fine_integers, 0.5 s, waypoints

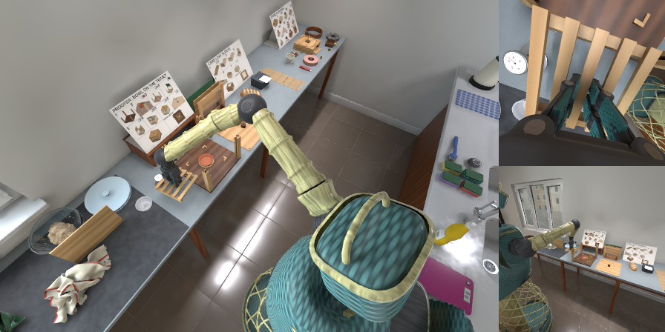R 852 -224 133, 0 0 -100, -100 -2 0, 17. Base. Camera 227 161 1237, 24 -50 -83, -89 -46 2
85188,-22441,13313,22388,-22002,-42,1736,0,0,0

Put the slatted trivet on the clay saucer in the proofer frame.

84989,-36513,12739,21025,-23338,110,929,-4,0,-3
